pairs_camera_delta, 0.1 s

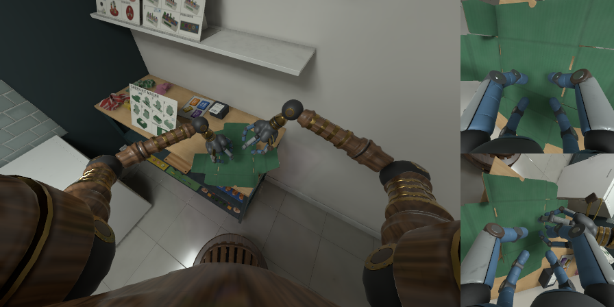R 101 -46 822, -53 46 71, -56 -82 11, 60, tips 0 -40 179, 40 0 179, 0 40 179, -39 0 179. L -25 12 949, 42 53 73, -61 77 -20, 63, tips 0 43 180, 39 0 179, 0 -40 179, -49 5 181. Base. Head 5 55. Camera 857, 0 -57 -82

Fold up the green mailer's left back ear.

R: position x=-8 y=+11 z=+15 rotation rx=+0.0 ry=+1.2 rz=-0.8 grip=-1 thumb thumb_x=+0 thumb_y=+0 thumb_z=+0 index index_x=+0 index_y=+0 index_z=+0 middle middle_x=+0 middle_y=+0 middle_z=+0 ring ring_x=+1 ring_y=+0 ring_z=+0 | L: position x=-14 y=-16 z=+3 rotation rx=-3.5 ry=-5.4 rz=-6.0 grip=-3 thumb thumb_x=+0 thumb_y=-3 thumb_z=-1 index index_x=+1 index_y=+0 index_z=+0 middle middle_x=+0 middle_y=+0 middle_z=+0 ring ring_x=+9 ring_y=-4 ring_z=-2 | base forward=+0 left=+0 turn_left=+0.0
